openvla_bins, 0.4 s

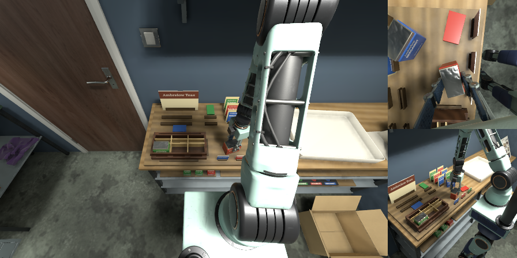R 208 81 796, 1 57 82, 29 78 -55, 49. Base. Head 0 55. Camera 1581, 0 -57 -82

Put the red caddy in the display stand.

125 117 113 128 128 128 74 128 128 128 128 128
